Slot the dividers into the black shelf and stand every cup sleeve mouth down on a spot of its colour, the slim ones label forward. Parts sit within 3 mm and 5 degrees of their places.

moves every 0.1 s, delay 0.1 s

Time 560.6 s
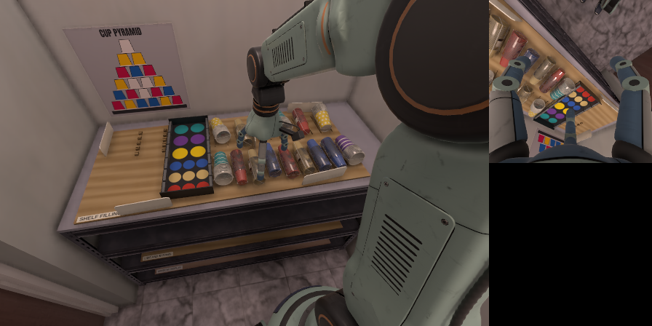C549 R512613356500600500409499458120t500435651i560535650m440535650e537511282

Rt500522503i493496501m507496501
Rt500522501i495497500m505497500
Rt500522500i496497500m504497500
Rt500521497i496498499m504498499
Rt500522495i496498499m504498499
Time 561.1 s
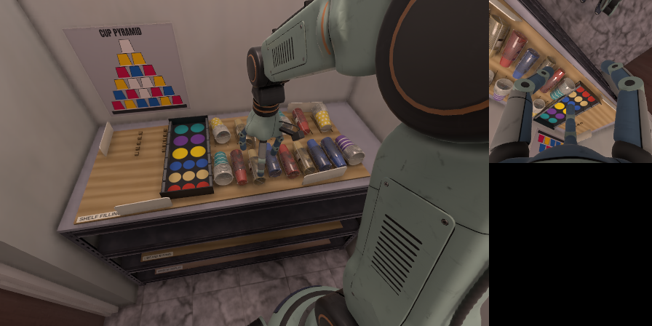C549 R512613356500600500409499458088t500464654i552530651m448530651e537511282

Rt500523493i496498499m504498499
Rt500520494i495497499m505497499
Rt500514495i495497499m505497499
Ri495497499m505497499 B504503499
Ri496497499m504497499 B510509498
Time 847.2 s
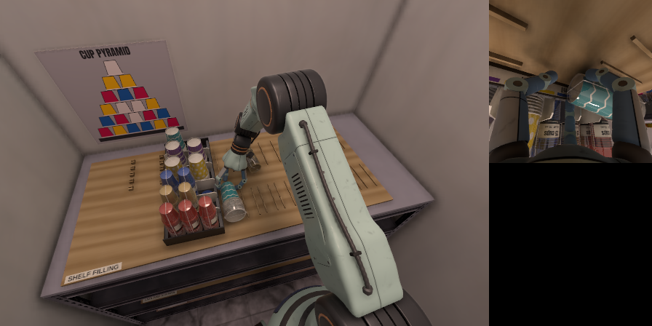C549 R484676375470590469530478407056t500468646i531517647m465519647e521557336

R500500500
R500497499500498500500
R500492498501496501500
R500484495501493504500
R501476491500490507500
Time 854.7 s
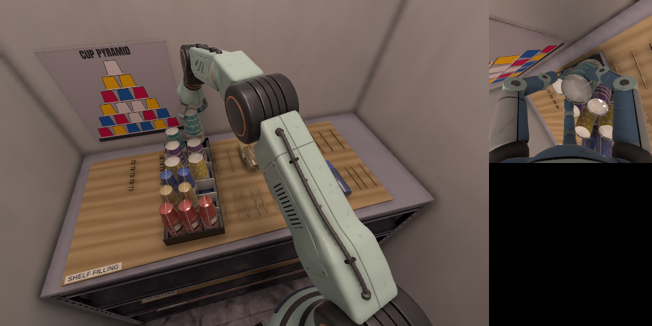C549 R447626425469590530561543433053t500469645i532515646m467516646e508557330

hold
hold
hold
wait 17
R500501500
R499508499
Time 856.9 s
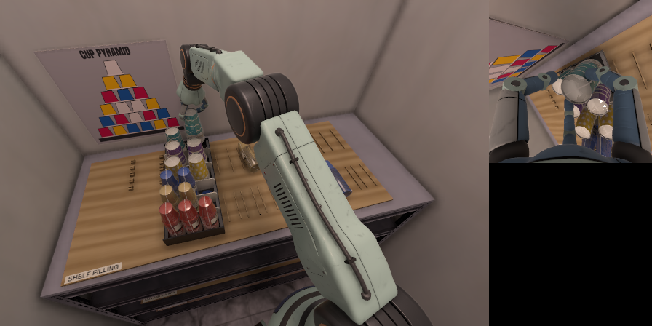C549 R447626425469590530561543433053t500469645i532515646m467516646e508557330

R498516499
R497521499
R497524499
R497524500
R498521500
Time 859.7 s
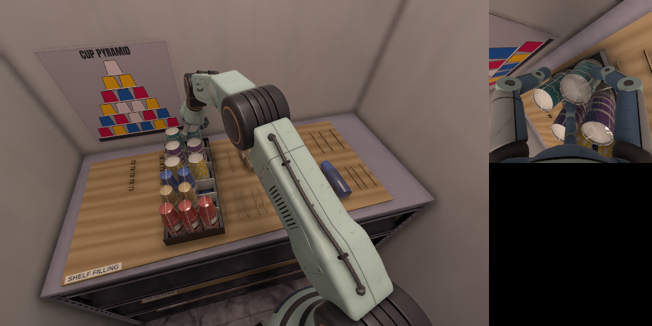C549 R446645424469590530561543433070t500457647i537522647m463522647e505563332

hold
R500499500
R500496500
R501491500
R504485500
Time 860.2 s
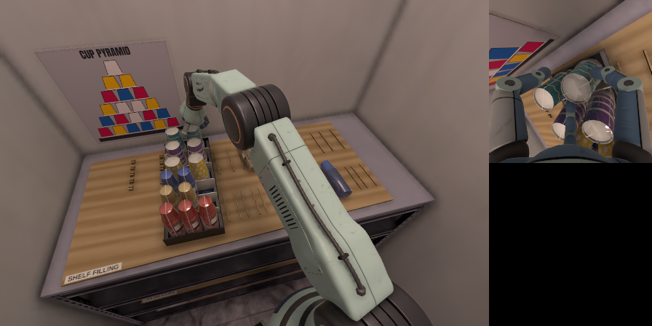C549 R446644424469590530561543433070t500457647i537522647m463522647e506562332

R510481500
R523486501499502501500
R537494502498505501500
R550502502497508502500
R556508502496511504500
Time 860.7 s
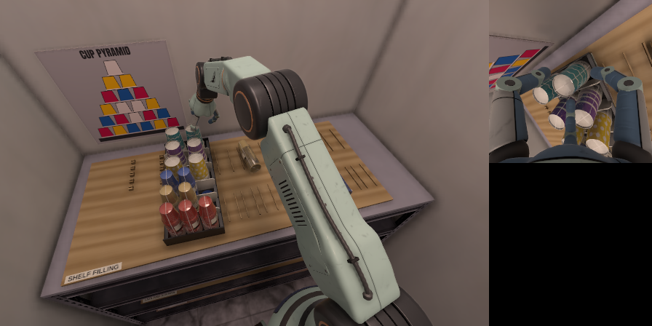C549 R461638425470590530555543428070t500457647i537522647m463522647e514553331

R558512502495513504500
R557515502495514504500
R557518503496514505500
R555519504497512505500
R547522504497509503500
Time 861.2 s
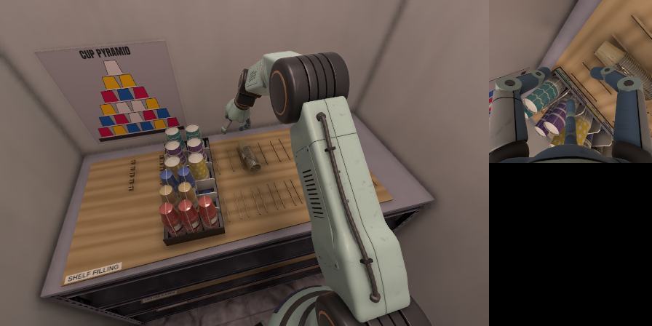C549 R490646426469590531533541415070t500457647i537522647m463522647e526548332

R536524505498506502500
R519523506499503501500
R505519505
R499513503
R498508502
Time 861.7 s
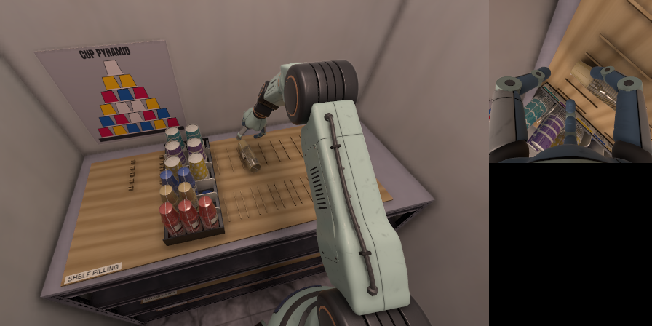C549 R502657429468590531525539411070t500457647i537522647m463522647e533553336

R498503501
hold
hold
hold
R499505501t500505500i495497500m505497500
R497511503
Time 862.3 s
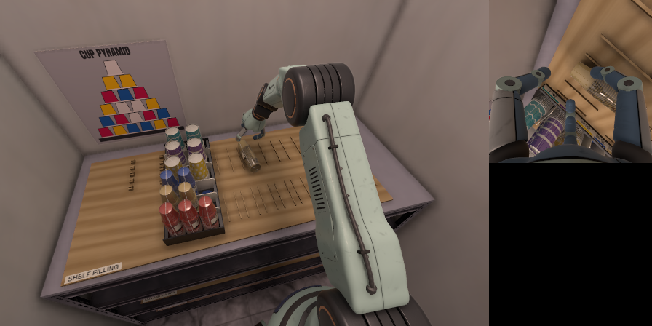C549 R502659429468590531525539412070t500457647i537522647m463522647e532555337

R494520506t500505500
R493526508t500504499i496498499m504497499
R493526507t500507499i491495498m508495498
R495520506t500501500i499499500m501499500
R496514504
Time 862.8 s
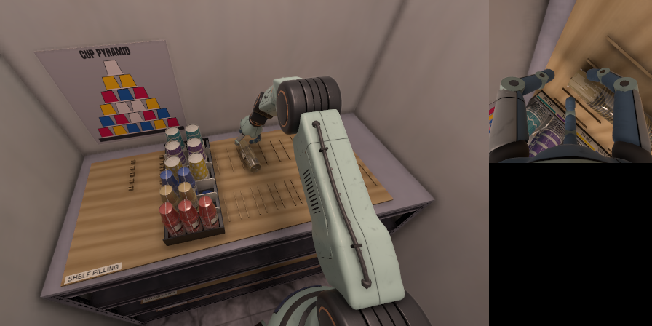C549 R499670432468590531525539411051t500466646i529517646m471517646e530566342

R497509502m497502501
R499504501i502501500
hold
hold
hold
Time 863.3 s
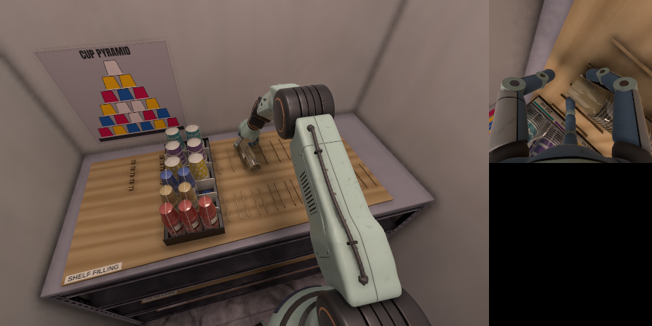C549 R498674433468590531525539412056t500464647i531518646m469518647e530568343

Rt500511500i490495500m509495500
Rt500503499i496498499m504498499
Rt500504500i497498500m504498500
Rt500501500i498499500
Rt500506499i493497498m507496498
Rt500506499i492496498m508496498
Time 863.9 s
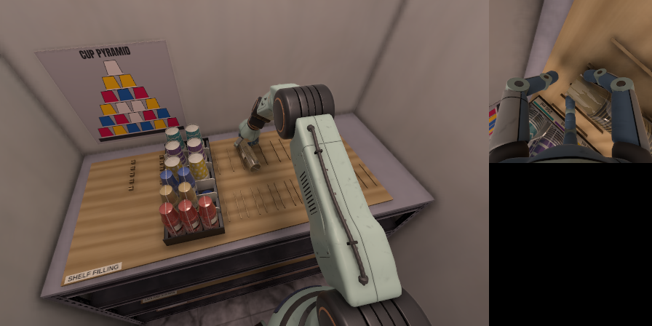C549 R498674433468590531525539412046t500470647i528516647m472516647e530568343

R500501500
Rt500502499
Rm507498498
R500499500
R500496499500500501500
R501490498499498503500
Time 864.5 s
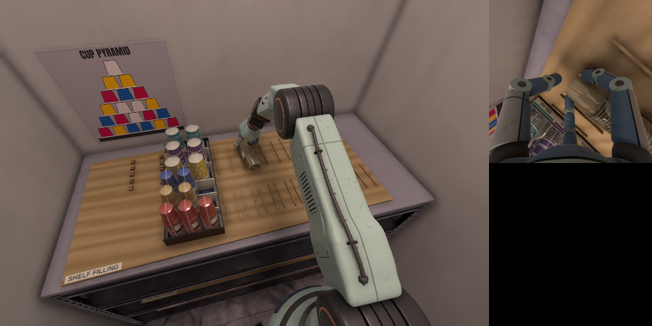C549 R498674433468590531525539412040t500476645i527513646m473513647e530568343

R503481495498496505500
R505471491497492507500
R507463484492485506500
R507458477487478502500
R508459469484471492500
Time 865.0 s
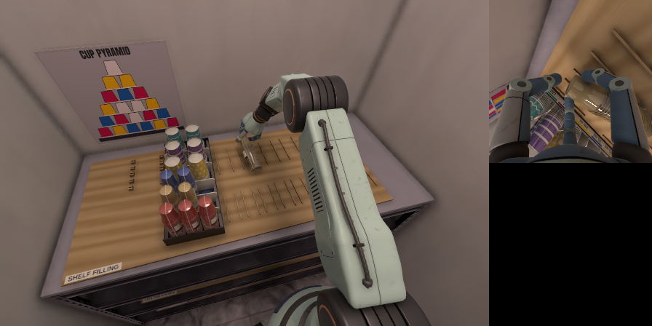C549 R499662429457588521533537413040t500476645i527513646m473513646e535562341

R509466462483468482500
R511474455484470472500
R512482452488475467500
R512489452495482467500
R512493455501488470500
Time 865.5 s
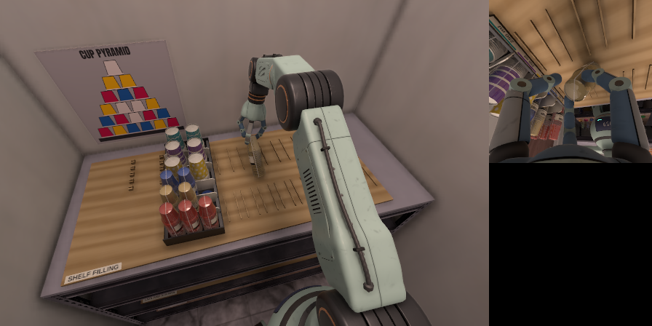C549 R507645403498598478580488441039t500476645i527512646m474512646e525554335

R510485465503494480500
R507474478502498490500
R505462489
R502457497
R500465500
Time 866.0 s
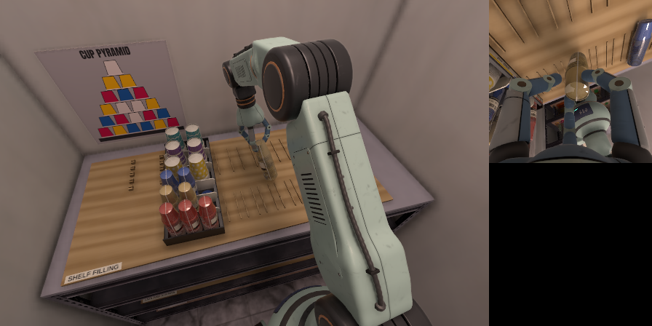C549 R511634390524596483579470446039t500476645i527512646m474512646e522541325

R500479500
R500490500
hold
hold
hold
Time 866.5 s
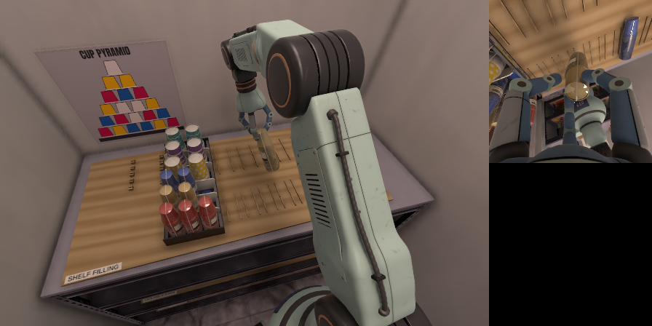C549 R511623390524595482579470447039t500476645i527512646m474512646e523538322

hold
hold
hold
hold
hold
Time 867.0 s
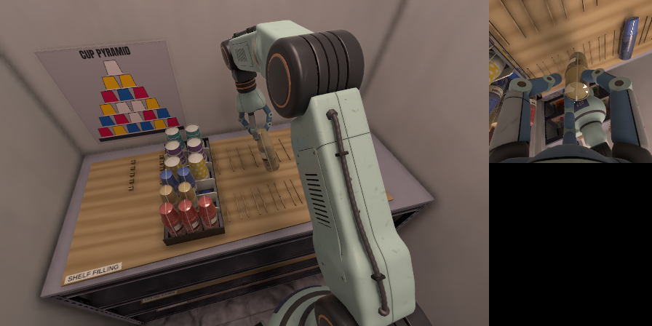C549 R511623390525595482579470447039t500476645i527512646m474512646e523538322

hold
hold
hold
hold
hold
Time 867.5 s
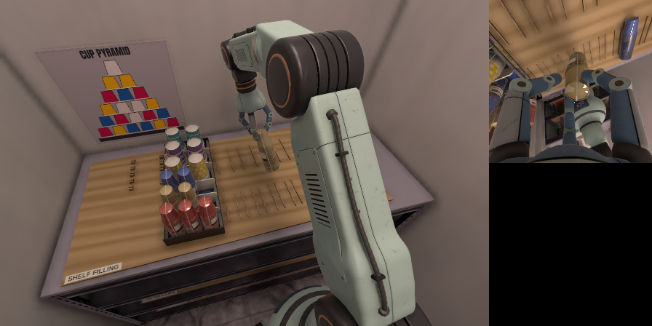C549 R511623390525595482579470447039t500476645i527512646m474512646e523538322

hold
hold
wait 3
R499500499
R494500496500499500500
R488499492501496500500
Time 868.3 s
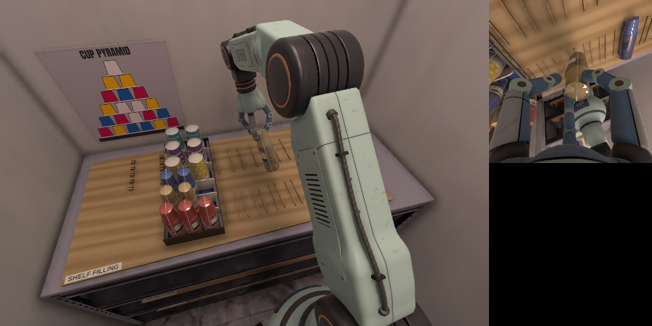C549 R511623390525595482579470447039t500476645i527512646m474512646e523538322

R480497483501488502500
R475496472501478503500
R474495461501466505500
R477494456501457507500
R484493456500452508500
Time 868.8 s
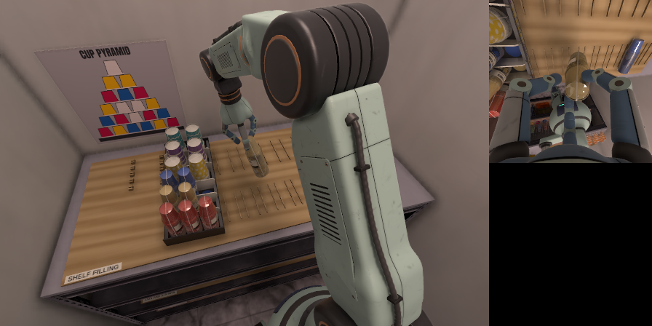C549 R499621376523597495596476483039t500476645i527512646m474512646e521528310

R491493458498450508500
R496494464496450507500
R499495470495450506500
R501495477494450506500
R501495484493450505500
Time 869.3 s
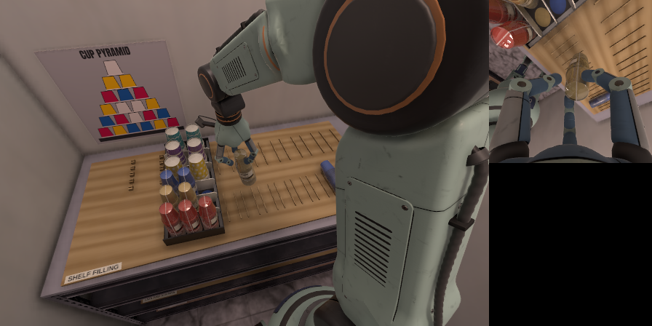C549 R495618355506600505564492576039t500476645i527512646m474512646e530513286

R500496490492449503500
R498497495491450501500
R493497499491449500500
R489498501492449499500
R485499503492449497500
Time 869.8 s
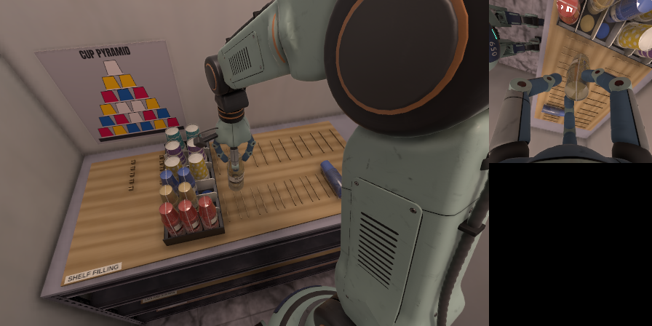C549 R493616352504600493474507596039t500476645i527512646m474512646e529514288

R480499504493449496500
R474500502494450495500
R469501499495452494500
R468503494497465495500
R469506491499477497500
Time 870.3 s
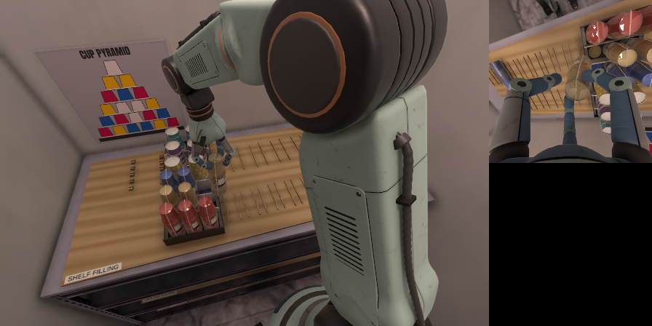C549 R480616352519598492413520545039t500476645i527512646m474512646e520519294

R480510494500489499500
R492512497500496500500
R499510499
R500507500
hold
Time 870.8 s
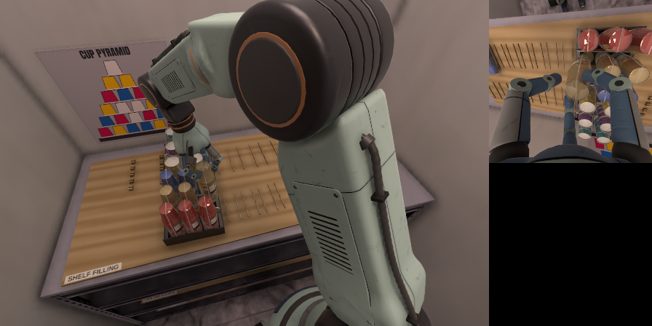C549 R473621350522597495408522531039t500476645i527512646m474512646e514522296

hold
hold
hold
hold
hold
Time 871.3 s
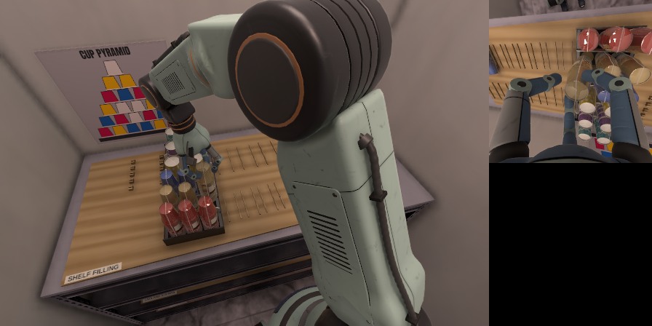C549 R473622350522597495408522531039t500476645i527512646m474512646e513522296

hold
hold
hold
hold
hold
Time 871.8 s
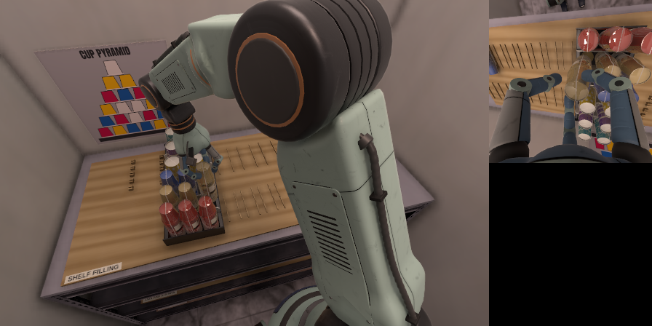C549 R473622350522597495408522531039t500476645i527512646m474512646e513522296

hold
hold
hold
hold
hold
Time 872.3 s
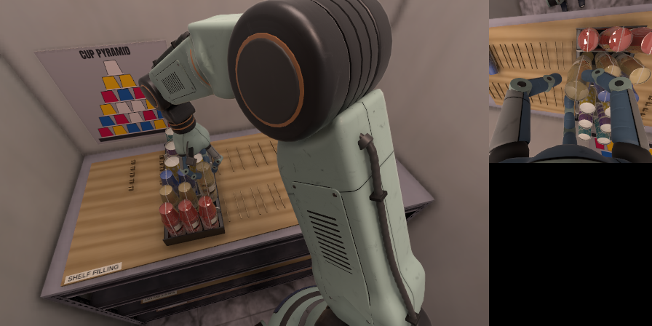C549 R473622350522597495408522531039t500476645i527512646m474512646e513522296

hold
hold
hold
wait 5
R499504498
R498507497
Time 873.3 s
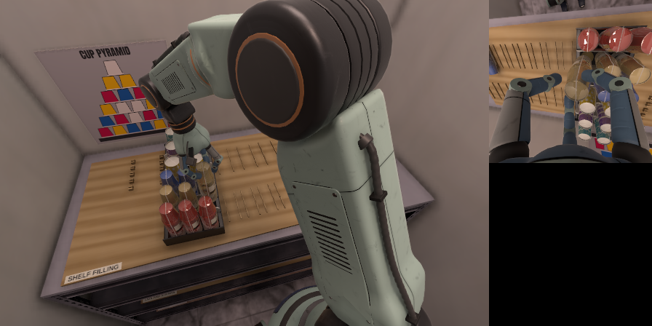C549 R473622350522597495408522531039t500476645i527512646m474512646e513522296

R497510497
R497513497
R496515498
R496516498
R497517499500501500500
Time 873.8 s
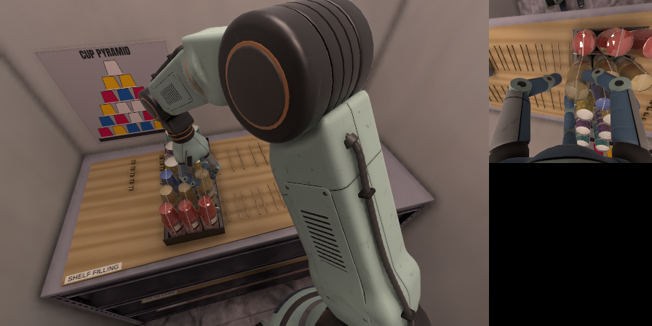C549 R471630348522597495408522531039t500476645i527512646m474512646e511525298

R498517500
R499515500500500500500
R501513500
R501511500
R501510500
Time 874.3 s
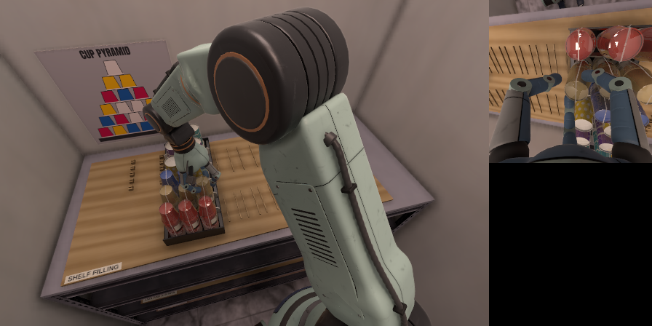C549 R471637348522597495408523532039t500476645i527512646m474512646e508527300

R501508500
R500505500
R500503500
hold
hold
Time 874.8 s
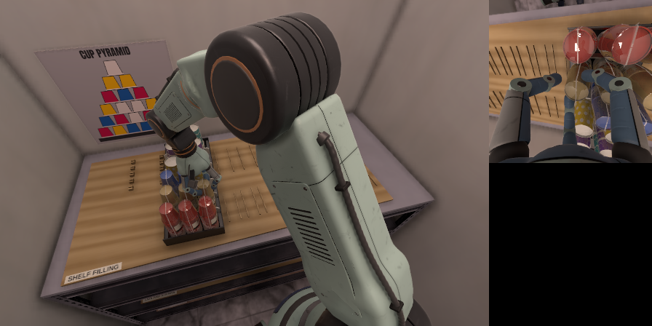C549 R471640348522597495408523532039t500476645i527512646m474512646e507528301

R500500500
hold
hold
hold
hold
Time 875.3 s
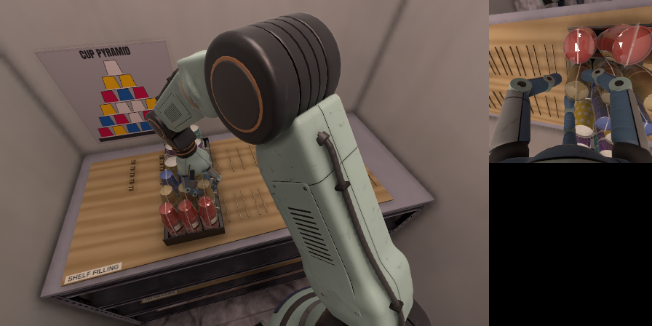C549 R471641348522597495408523532039t500476645i527512646m474512646e507528301

hold
hold
hold
hold
hold
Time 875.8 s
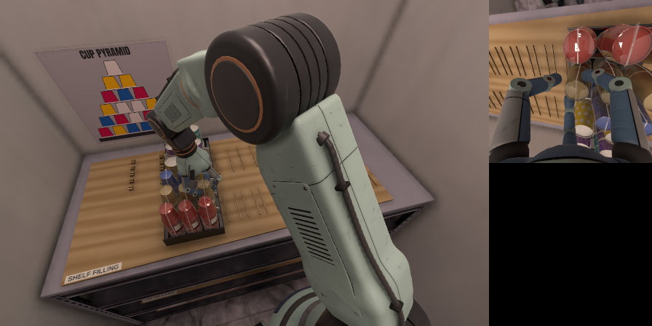C549 R471641348522597495408523532039t500476645i527512646m474512646e507528301

R500501500
R500502500t500497501i496501499m504501499
R499502500t500493502i500503500m499503500
Rt500490501i503505500m496505500
Rt500492501i504505501
